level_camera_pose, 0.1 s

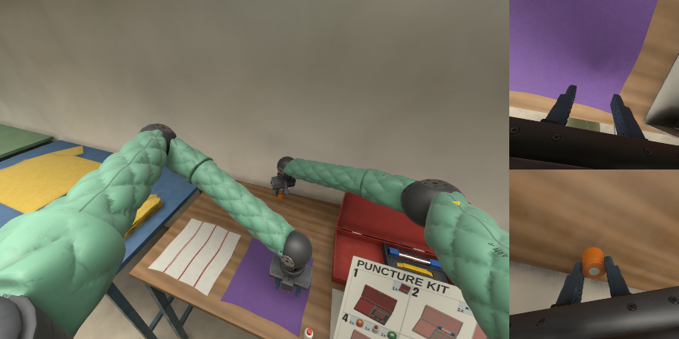R 133 684 784, -5 97 25, -97 2 -24, 31. L 103 663 306, 0 100 0, 93 0 -36, 52. Base. Camera 755, 0 56 83, 100 0 0
R533671446495597525403502476031 L526666326500600500593500464052 B500500500

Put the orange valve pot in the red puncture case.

R537669433494597522406502466000 L526666326500600501593500464052
